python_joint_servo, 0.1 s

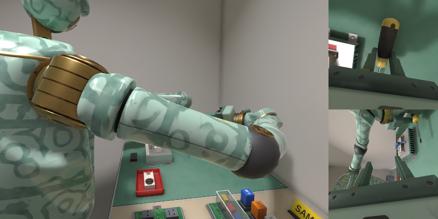R joints 70 41 -61 69 -60 93 -52, 547 -141 194, -17 97 -16, 45 -7 -89, 55. L joints 86 -2 -80 40 92 -106 -47, 647 80 52, 14 21 -97, 84 -54 0, 30. Torso joints 281. Base. Camera -21 -577 388, 64 74 -19, 75 -66 -3
right.servo_j([1.219, 0.720, -1.069, 1.208, -1.051, 1.615, -0.902])
right.gripper.move(0.055)
left.servo_j([1.493, -0.033, -1.402, 0.690, 1.610, -1.850, -0.828])
left.gripper.move(0.030)
torso.move(0.281)
base.move(0.000, 0.000, 0.000)

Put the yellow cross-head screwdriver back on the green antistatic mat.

right.servo_j([1.219, 0.720, -1.069, 1.207, -1.051, 1.616, -0.903])
left.servo_j([1.485, -0.043, -1.404, 0.667, 1.596, -1.829, -0.849])
left.gripper.move(0.020)
